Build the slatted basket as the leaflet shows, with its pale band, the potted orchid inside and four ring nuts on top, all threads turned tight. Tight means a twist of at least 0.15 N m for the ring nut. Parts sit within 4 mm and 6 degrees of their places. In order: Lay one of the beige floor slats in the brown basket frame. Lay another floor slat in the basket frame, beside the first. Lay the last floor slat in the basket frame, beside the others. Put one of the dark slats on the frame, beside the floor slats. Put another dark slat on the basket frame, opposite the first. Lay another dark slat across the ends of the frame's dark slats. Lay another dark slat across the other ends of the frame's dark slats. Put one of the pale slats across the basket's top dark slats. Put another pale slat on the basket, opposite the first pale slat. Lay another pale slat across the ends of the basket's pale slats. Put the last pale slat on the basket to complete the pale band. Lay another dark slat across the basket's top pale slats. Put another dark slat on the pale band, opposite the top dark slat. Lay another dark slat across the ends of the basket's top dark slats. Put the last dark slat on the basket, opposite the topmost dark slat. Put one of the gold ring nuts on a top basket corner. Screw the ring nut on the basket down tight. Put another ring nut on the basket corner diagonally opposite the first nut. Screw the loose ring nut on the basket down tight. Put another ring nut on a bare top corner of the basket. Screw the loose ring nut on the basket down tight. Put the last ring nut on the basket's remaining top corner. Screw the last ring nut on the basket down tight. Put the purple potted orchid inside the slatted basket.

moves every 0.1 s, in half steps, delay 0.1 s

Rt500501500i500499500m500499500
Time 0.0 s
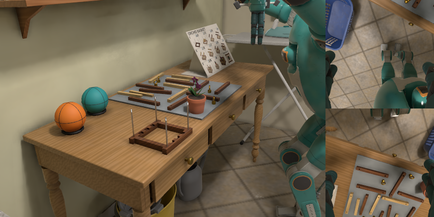C523 R605548584500600500479500402126t500425646i512574647m488574647e604512655 L582546519500600500521500598126t500575645i512426647m488426647e584502446

R500500502t500509500i500491500m500491500 L496502496500498500500
R500502504t500512500i500488500m500488500e509492507 L493506489500496500500
R501506510500502500500t500511499i500489499m500489499e517490514 L484516478500494500500
R500508516t500508499i500490499m500490499e522492521 L476524463500490500500
R499510522500504500500t500506500i500489500m500489500e523500527 L470534446500484500500
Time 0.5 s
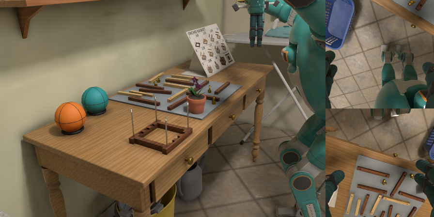C523 R606549585499600500478500403105t500438646i512560647m488560647e606511657 L579548516500600500518500598126t500575645i512426647m488426647e585504443

R501512528500504500500t500506500i500488500m500488500 L464544427500478500500
R502516534500506500500t500506500i500488500m500488500 L464550411500472500500
R501520540500506500500t500507500i500488500m500488500 L468552398500470500500
R498522548500508500500t500508500i500488500m500488500 L476552391500468500500
R500524554500510500500t500509500i500488500m500488500 L487550386498468502500
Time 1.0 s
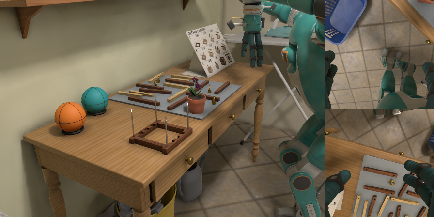C523 R606553594499600500473499404077t500448646i512542647m488542647e613513665 L570561493501600501494499600126t500575645i512426647m488426647e599513427

R501528561500510498500t500509500i500488500m500488500 L497544389498470502500
R501530564502510498500t500509500i500488500m500488500 L506536396498472500500
R498530568502510500500t500509500i500488500m500488500 L512530411498476500500e581516477
R498530568500510500500t500512500i500490500m500490500 L514522429500480502500e566518485
R498530568500512500500t500512500i500495500m500495500 L512514451500486502500
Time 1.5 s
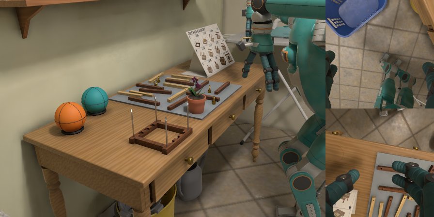C523 R605561612500600500464500407045t500462646i512525647m488525647e630519678 L571571465500600500468500595126t500575645i512426647m488426647e625518416

R500532566502512500500t500512500i500497500m500497500 L508508469498492500500
R500532566502510500500t500506500i500499500m500499500 L504504484
R504534567500510500500t500506498i500493498m500493498 L501502494500498500500
R509536565500512500500t500504500i500499500m500499500
R513538564502512500500t500505499i500497499m500497499 L500500500
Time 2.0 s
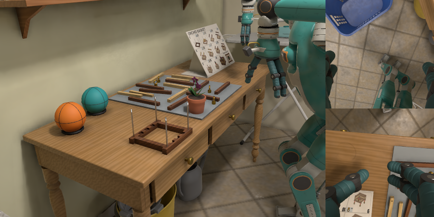C523 R606569628500600499455500411027t500475645i512519646m488519646e653520685 L572573459500600500463500593126t500575645i512426647m488426647e633520415

R513538562502510500500t500512497i500493498m500493498
R513538562500510500500t500501500i500499500m500499500
R511536560500510500500i500504501m500504501
R511534558502510500500
R508530553502510500500t500498501
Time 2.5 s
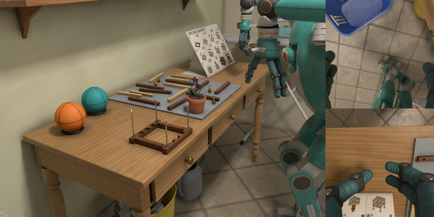C523 R609580646500600500446500416020t500480645i512517646m488517646e672515684 L572573459500600500463500593126t500575645i512426647m488426647e633520415

R507526547500508500500
R505522541500506500500
R504518535502506500500
R503516529
R501512524500504500500
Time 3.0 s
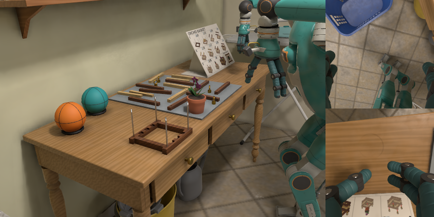C523 R610586657500600500440500420023t500479645i512519646m488519646e679512682 L572573459500600500463500593126t500575645i512426647m488426647e633520415

R502508516
R501506510500502500500
hold
hold
hold
B502501501
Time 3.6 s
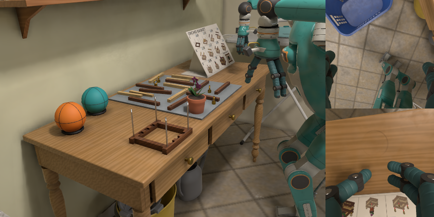C523 R611588661500600500439500421023t500479645i512519646m488519646e680512681 L572573459500600500463500593126t500575645i512426647m488426647e632520415

R500500500 B506505502
B511511504
B517516506
B522521508
B527525509
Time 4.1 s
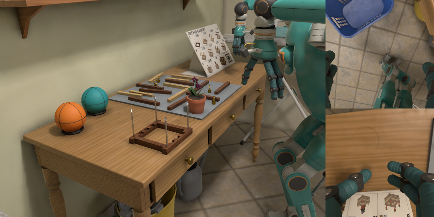C523 R603588656500600500440500420023t500479645i512519646m488519646e673511678 L567573454500600500462500592126t500575645i512426647m488426647e629520412

B530529510
B534532512
B536535513
B538536514
B539537514
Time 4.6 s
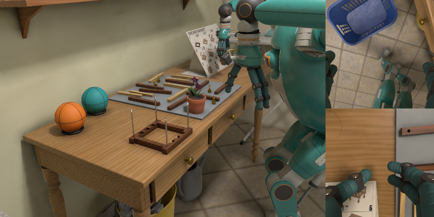C523 R580588642500600500443500418023t500479645i512519646m488519646e648511666 L552573439500600500458500591126t500575645i512426647m488426647e615520398

B539537514
B538537513
B536535513
B534532512
B531529511
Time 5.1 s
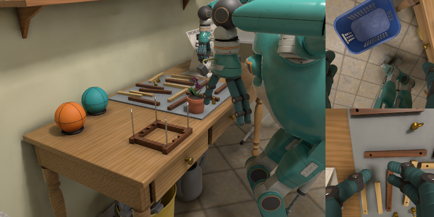C523 R548588620501600500448500415023t500479645i512519646m488519646e617512650 L531573415500600500453500588126t500575645i512426647m488426647e598520380

B527526509
B523522508
B518517507
B513512505
B507506502
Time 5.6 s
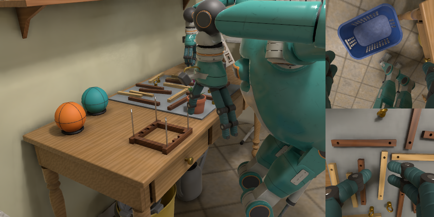C523 R530588607501600500450501413023t500479645i512520646m488520646e597512638 L520573402500600500450500587126t500575645i512426647m488426647e587520367

hold
hold
hold
hold
hold
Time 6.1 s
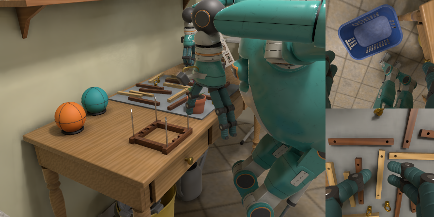C523 R530588606500600500451500413023t500479645i512520646m488520646e595512636 L520573402500600500450500587126t500575645i512426647m488426647e586520366

R499504508
R498510520
R496518538
R492526555
R487534577
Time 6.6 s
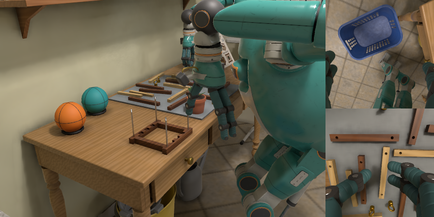C523 R529591612501600500451500413023t500479645i512520646m488520646e595511636 L520573401500600500450500587126t500575645i512426647m488426647e586520366

R487542593
R486546601
R487546597
R489544581502500500500
R491540559
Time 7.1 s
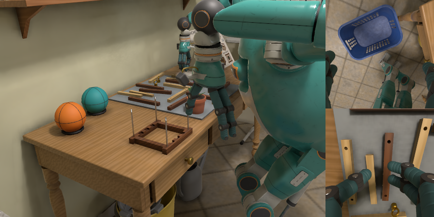C523 R525602637500600499450500413023t500479645i512520646m488520646e593513637 L520573401500600500450500587126t500575645i512426647m488426647e586520366

R494532534
R498522514
R500512502
hold
hold
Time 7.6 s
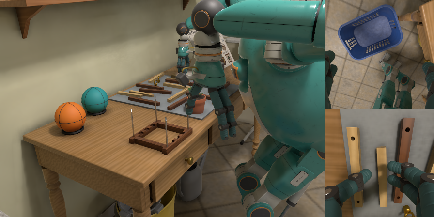C523 R524609643500600500450500413023t500479645i512520646m488520646e590516638 L520573401500600500450500587126t500575645i512426647m488426647e586520366

hold
R496510500
R492524501500502500500
R492534501
R496536500
R500530500
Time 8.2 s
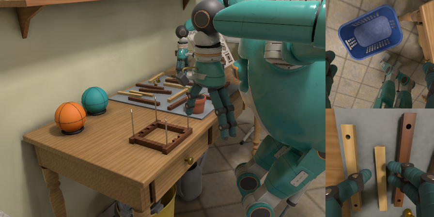C523 R522613643500600500450500414023t500479645i512520646m488520646e587519639 L520573401500600500450500587126t500575645i512426647m488426647e586520366

R500522500t500504500i500497500m500497500
R500514500t500505500i500496500m500496500
R500508500t500505500
Rt500505500i500496500m500496500
Rt500499500i500496500m500501500
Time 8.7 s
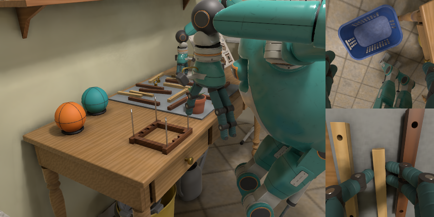C523 R522619643500600500450500414016t500483645i512516646m488516646e585521640 L520573401500600500450500587126t500575645i512426647m488426647e586520366

Rt500502499i500499500m500499500
Rt500508497i500496498m500495498
Rt500514495i500492497m500491497
Rt500515494i500490496m500489496
R500496500i500489496m500489496
R500486500t500514494
R499468494m500489496
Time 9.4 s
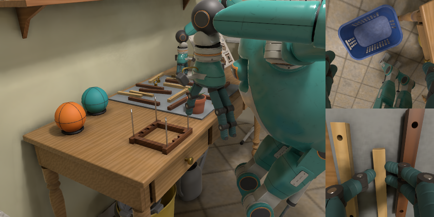C523 R522618643500600500450500414012t500485645i512515646m488515646e585521640 L520573401500600500450500587126t500575645i512426647m488426647e586520366

R496450481m500491497
R491446455500496502500t500511495
R485450420500494500500
R480456391500494500500
R476462376500492500500
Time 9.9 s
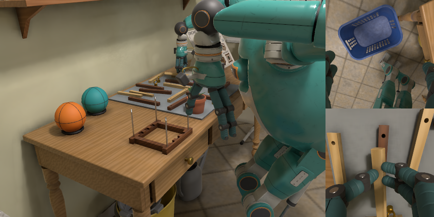C523 R521607633500600500452500412003t500490644i512510644m488510644e588517638 L520573401500600500450500587126t500575645i512426647m488426647e586520366

R475466370498492500500
R475466366498492500500
R477468368500492500500e426536497
R477468368500492500500
R475468368498492500500
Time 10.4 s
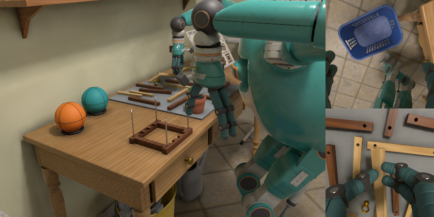C523 R514596595500600501459501409003t500490644i512510644m488510644e575524639 L520573401500600500450500587126t500575645i512426647m488426647e586520366

R477470368498492500500
R477470367498492500500
R477468367498492500500e379526434
R477470368500492500500e383510418
R477470368500494500500
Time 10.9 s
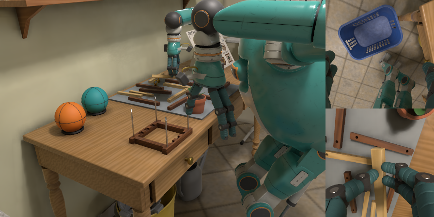C523 R508587559500600500466500406003t500490644i512510644m488510644e544534628 L520573401500600500450500587126t500575645i512426647m488426647e586520366

R477472368500494500500
R477474367500494500500
R477478367498494502500t500512494i500494498
R479482367498496502500
R481494367e452488376
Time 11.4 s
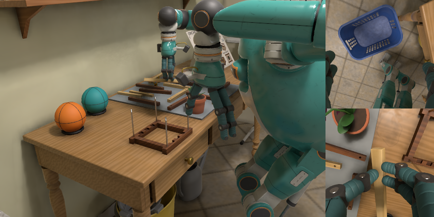C523 R501580524500600500471500404003t500490644i512510644m488510644e518534599 L520573401500600500450500587126t500575645i512426647m488426647e586520366

R485508367500504502500
R492534378500512502500
R502564396498522502500
R514586417498528502500
R525602442498532502500
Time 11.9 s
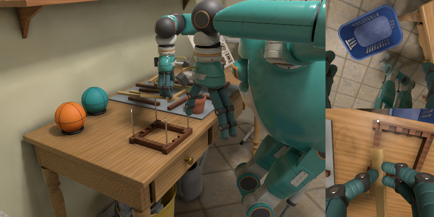C523 R499589491500600501460501408003t500490644i512510644m488510644e509536567 L520573401500600500450500587126t500575645i512426647m488426647e586520366

R524600465498530502500
R518588480498522502500e504548486
R513566491498512500500e503532494
R506542499
R500522500
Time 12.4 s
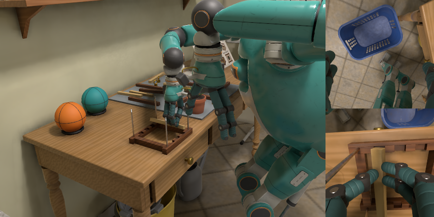C523 R504612484500600500443500418003t500490644i512510644m488510644e509549558 L520573401500600500450500587126t500575645i512426647m488426647e586520366

hold
hold
hold
R500500500504500498500
R498502500511500493500
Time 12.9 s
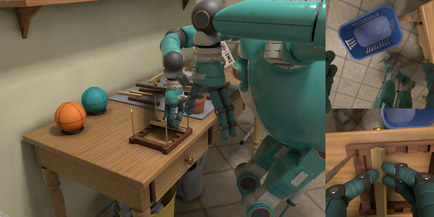C523 R504613484500600500443500418003t500490644i512510644m488510644e509551558 L520573401500600500450500587126t500575645i512426647m488426647e586520366

R496502500515500490500
R494502497515500490500t500513494i500495499m500494499
R494504499513500491500
R498508500
R500512500t500513493i500492498m500492497
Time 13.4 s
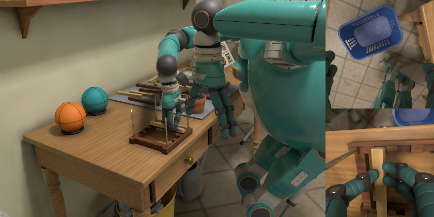C523 R503614484509599512444515419004t500490644i512511645m488511646e510551551 L520573401500600500450500587126t500575645i512426647m488426647e586520366

R500512500
R500512500
hold
R500500500
hold
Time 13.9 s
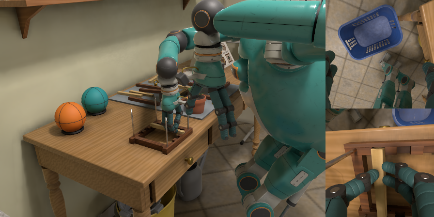C523 R503616484508599512444515419004t500490644i512511646m488511645e510552550 L520573401500600500450500587126t500575645i512426647m488426647e586520366

R502500502
hold
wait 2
Rt500510495i500494498m500494498
Rt500503498i500498499m500498499
Rt500499500i500501500m500501500
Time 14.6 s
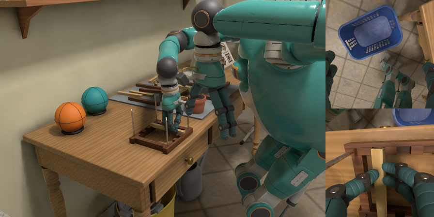C523 R503616484508599512444515419004t500490644i512511646m488511645e510552550 L520573401500600500450500587126t500575645i512426647m488426647e586520366

R500498500t500498500i500502500m500502500
Rt500497500i500504500m500503500
Rt500495500i500504500m500504500
Rt500493501i500505501m500506501
Rt500493501i500504501
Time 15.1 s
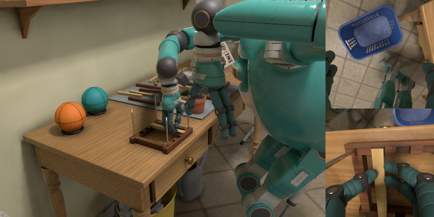C523 R503616484508599512444515419009t500488644i512514646m488514646e510552550 L520573401500600500450500587126t500575645i512426647m488426647e586520366

hold
Ri500502500
hold
hold
Rt500499500i500501500m500501500
R500490500498500504500
